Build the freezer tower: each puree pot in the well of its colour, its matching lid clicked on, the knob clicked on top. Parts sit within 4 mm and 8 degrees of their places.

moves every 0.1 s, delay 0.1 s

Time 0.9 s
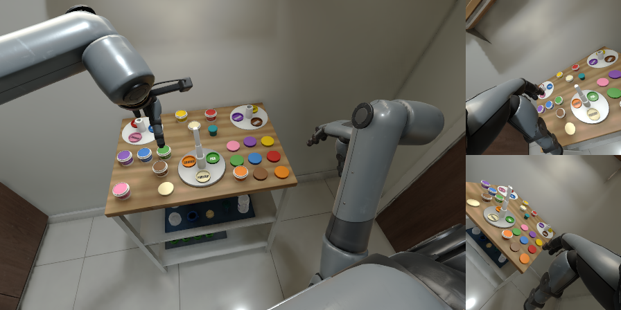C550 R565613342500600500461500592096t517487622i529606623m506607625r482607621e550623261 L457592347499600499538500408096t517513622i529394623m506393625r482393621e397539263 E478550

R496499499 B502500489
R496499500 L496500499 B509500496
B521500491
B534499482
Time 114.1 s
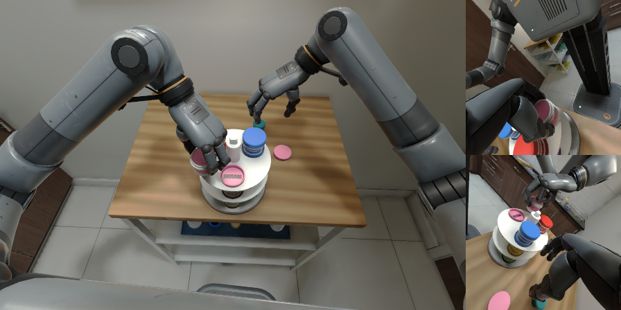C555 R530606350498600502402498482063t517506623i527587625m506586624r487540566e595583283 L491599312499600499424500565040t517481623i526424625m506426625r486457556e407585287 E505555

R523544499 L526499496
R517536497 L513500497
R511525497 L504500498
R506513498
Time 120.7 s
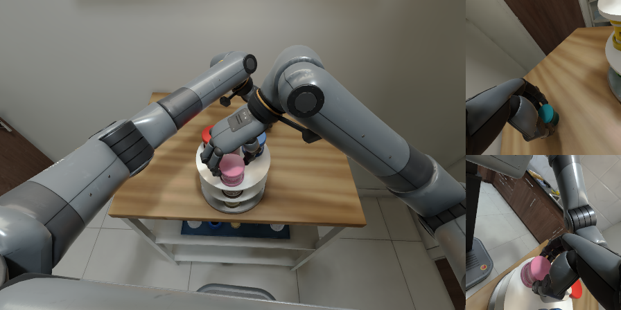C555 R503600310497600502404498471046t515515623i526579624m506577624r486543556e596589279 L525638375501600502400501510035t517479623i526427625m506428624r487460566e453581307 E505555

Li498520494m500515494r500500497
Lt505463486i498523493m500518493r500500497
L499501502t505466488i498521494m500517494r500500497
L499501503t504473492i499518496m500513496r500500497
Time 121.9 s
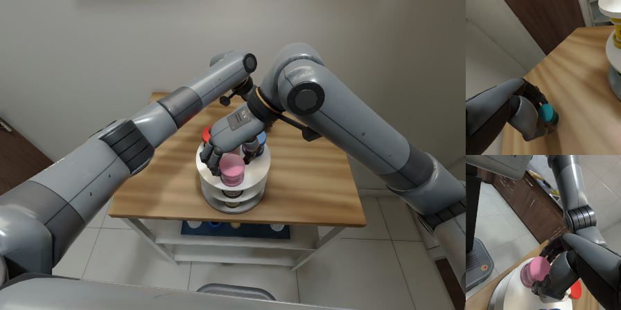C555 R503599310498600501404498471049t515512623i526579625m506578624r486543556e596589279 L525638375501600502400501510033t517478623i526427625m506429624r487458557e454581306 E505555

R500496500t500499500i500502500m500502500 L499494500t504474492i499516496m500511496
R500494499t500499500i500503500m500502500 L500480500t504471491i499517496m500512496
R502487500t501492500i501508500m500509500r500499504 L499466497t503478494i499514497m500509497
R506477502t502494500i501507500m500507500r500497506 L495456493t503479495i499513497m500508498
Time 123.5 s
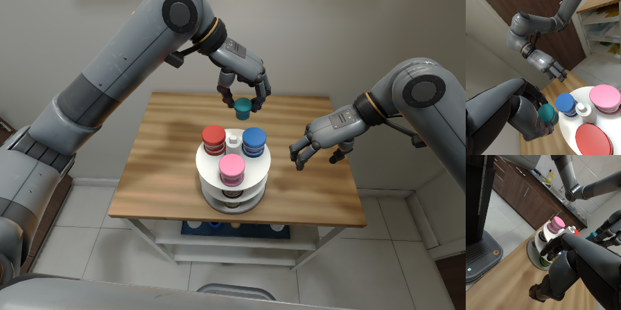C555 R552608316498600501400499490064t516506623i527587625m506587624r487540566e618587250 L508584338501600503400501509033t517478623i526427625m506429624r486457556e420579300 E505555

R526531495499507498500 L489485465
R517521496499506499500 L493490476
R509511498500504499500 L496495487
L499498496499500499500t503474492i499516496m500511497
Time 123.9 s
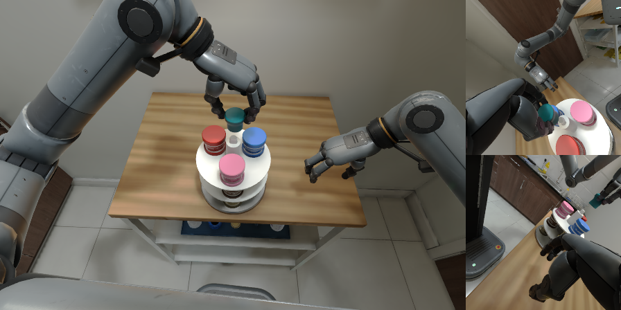C555 R562620314500600500400500500064t516506623i527587625m506587624r487540566e619589239 L504578325501600503400501510033t517478623i526427625m506429624r486457556e414580297 E505555

R500501500 Lt502480495i499513497m500508498
R500500500500500500500
R500500500
Lt503479495
L500500499
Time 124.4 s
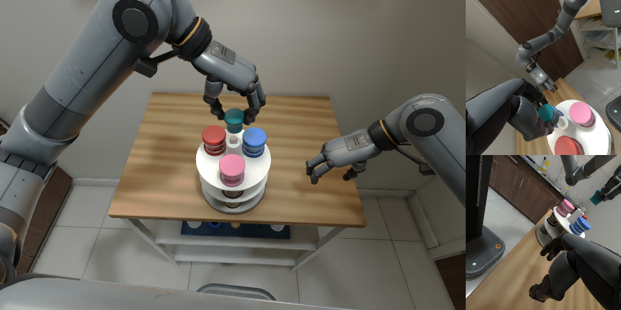C555 R563621314500600500400500500064t516506623i527587625m506587624r487540566e620589237 L504578324502600502400502509033t517478623i526427625m506429624r486457556e414580296 E505555

L500500498
hold
L500499499
hold
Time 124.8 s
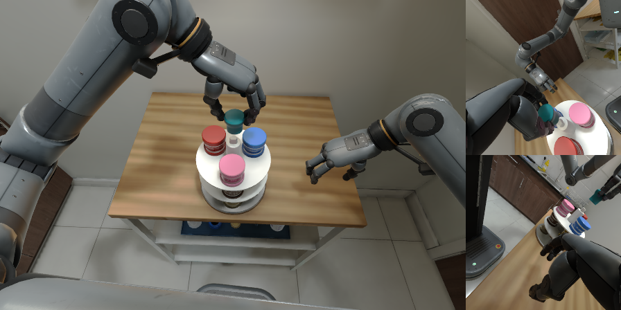C555 R563621314500600500400500500064t516506623i527587625m506587624r487540566e620589237 L504578324502600502400502509033t517478623i526427625m506429624r486457556e414580296 E505555

hold
L499506500500500501500
L499513500501500501500
L499517499501500501500
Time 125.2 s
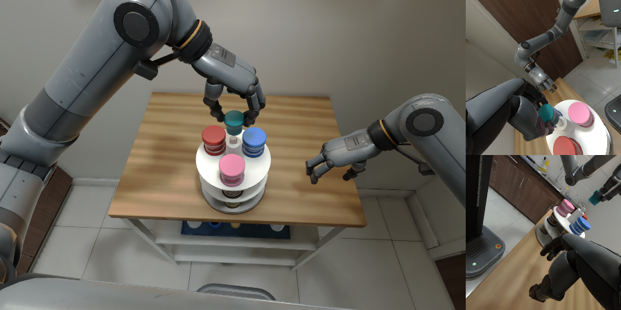C555 R563621314500600500400500500064t516506623i527587625m506587624r487540566e619589237 L504579324501600502400501509033t517478623i526427625m506429624r486457556e413580296 E505555

L499517499
L499515500
L499511500
L500505500
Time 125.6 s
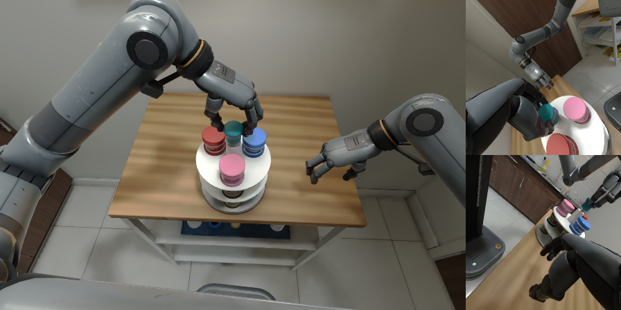C555 R563621314500600500400500500064t516506623i527587625m506587624r487540566e620589237 L504586324501600502400500510033t517478623i526427625m506429624r486457556e412583293 E505555

hold
L500500500
hold
L500501500t503475493i499515497m500510497
L500504500t503473492i499516496m500511496
L500508500t503472491
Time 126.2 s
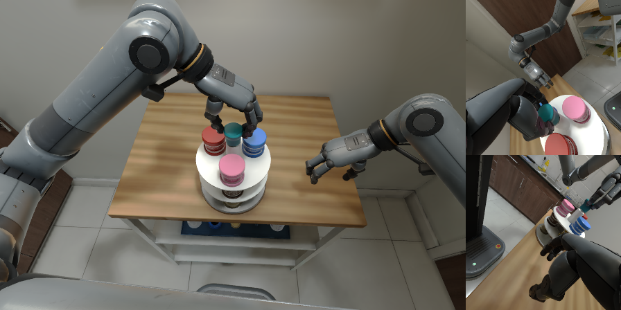C555 R563621314500600500400500500064t516506623i527587625m506587624r487540566e620589237 L504587324501600503400500509033t517478623i526427625m506429624r486457556e411583292 E505555

L500510500
L500512500t504470491i499517496m500512496
L500512500t504466488i499519495m500513495
Lt504463486i498520494m500516494
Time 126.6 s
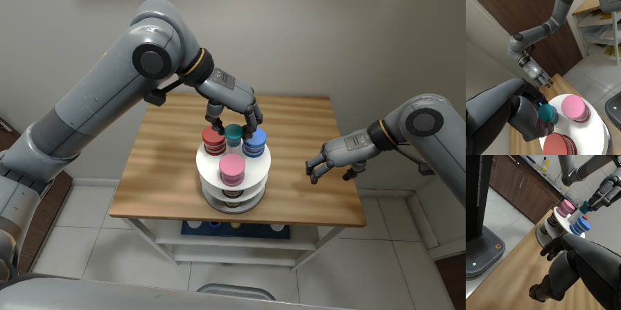C555 R563621314500600500400500500064t516506623i527587625m506587624r487540566e620590238 L504589324501600503400501509032t516478623i526428625m506430624r486457556e411584292 E505555

Lt505461485i498521494m500517494
hold
Lt503470491i499516497m500513496
L500505501t501490498i500505499m500504499
L500501501t500501500i500499500m500499500
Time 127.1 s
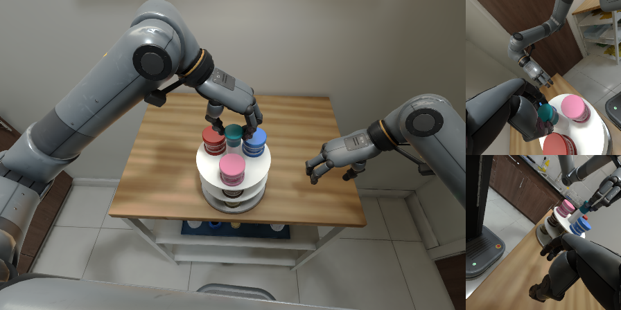C555 R563621314500600500400500500064t516506623i527587625m506587624r487540566e620590238 L504589324501600503400501509032t516478623i526428625m506430624r486457556e411584292 E505555

L500500500t500501500i500499500
L499499500t500501500i500498500m500498500
L499497500t500501500i500498500m500498500
L499493500t500506500i500495500m500494500r500501502
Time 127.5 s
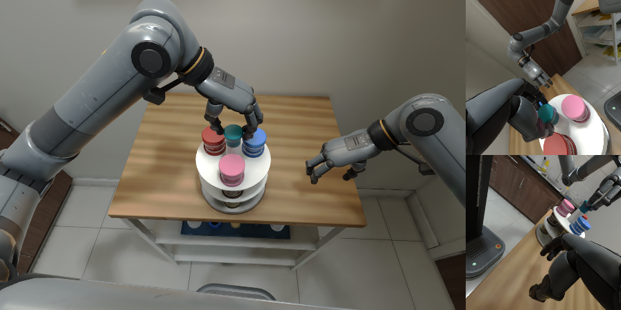C555 R563621314500600500400500500064t516506623i527587625m506587624r487540566e619589237 L504589324501600502400500509037t516480623i526425625m506427624r486457556e411584291 E505555

L498483500t500508500i501493500m500492500r500501505
L494476502t500506500i500495500r500501505
L482478510500496500500i500498500r500501505
L469486517499492500500t501500500r500501505
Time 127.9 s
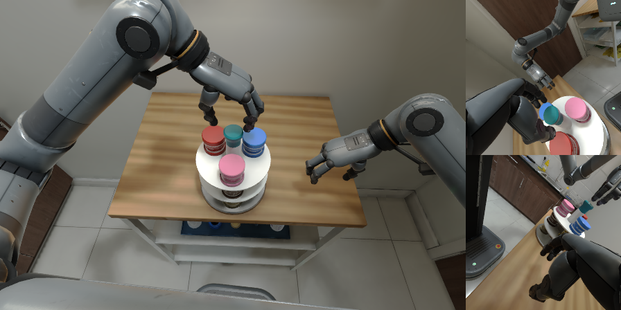C555 R563621314500600500400500500064t516506623i527587625m506587624r487540566e619589237 L501581325501600503400500509051t516487623i527419625m506420624r487458561e411581293 E505555

L463499520499490500500r500501505
L462511521499488500500r500501504
L464520521499486500500
L467526519500486501500
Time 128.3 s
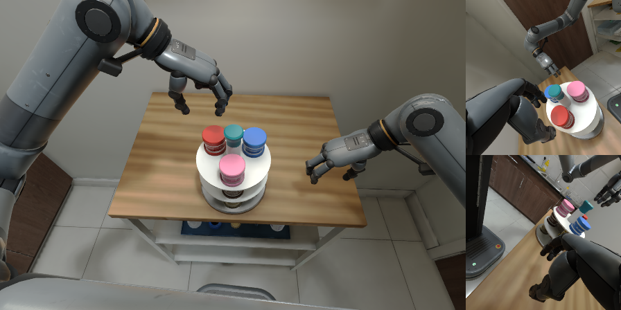C555 R563621314500600500400500500064t516506623i527587625m506587624r487540566e620589237 L486582334501600501400501492051t517487623i527419625m506419624r487459566e404580287 E505555

L469529517500486501500m500500501
L470530517499486500500
L472531516499486500500
L476530514500487500500
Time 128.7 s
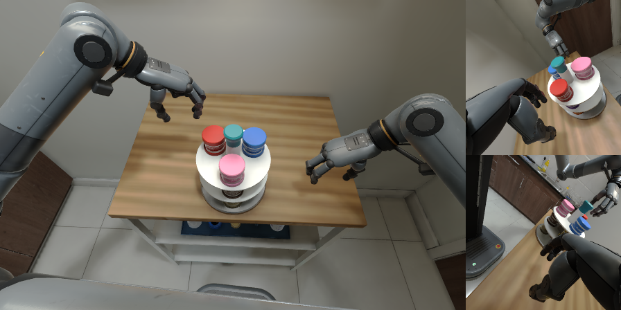C555 R563621314500600500400500500064t516506623i527587625m506587624r487540566e620589237 L472595341500600500404500471051t517487623i527419625m506419625r487460567e397584276 E505555

L483522510500491500500
L489513506500494501500
L495506503
hold
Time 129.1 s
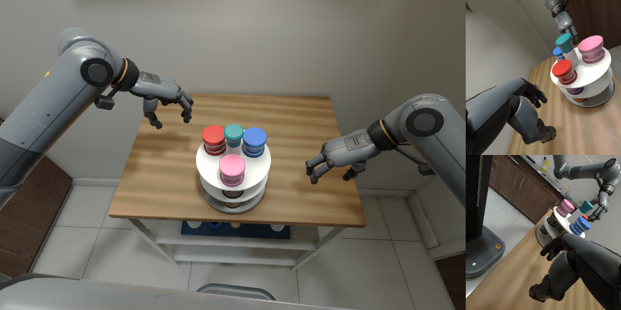C555 R563621314500600500400500500064t516506623i527587625m506587624r487540566e620589237 L465603345500600500409500459051t517487623i527419625m506419625r487460567e394586270 E505555

hold
hold
hold
hold
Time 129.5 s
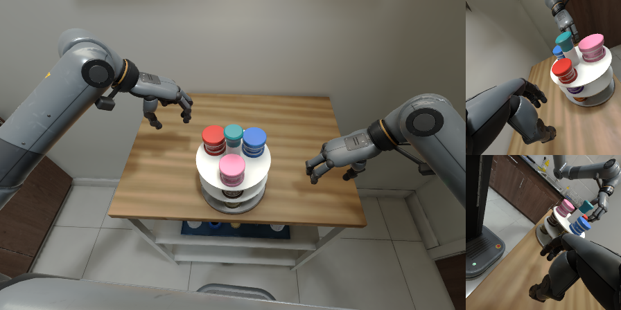C555 R563621314500600500400500500064t516506623i527587625m506587624r487540566e620589237 L465604345500600500409500459051t517487623i527419625m506419625r487460567e394586269 E505555

hold
hold
hold
hold
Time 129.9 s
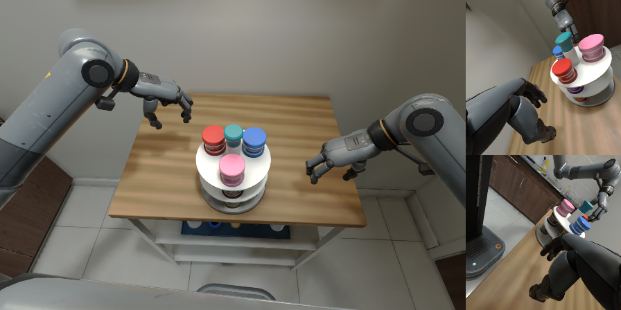C555 R563621314500600500400500500064t516506623i527587625m506587624r487540566e620589237 L465604345500600500409500459051t517487623i527419625m506419625r487460567e394586269 E505555

done
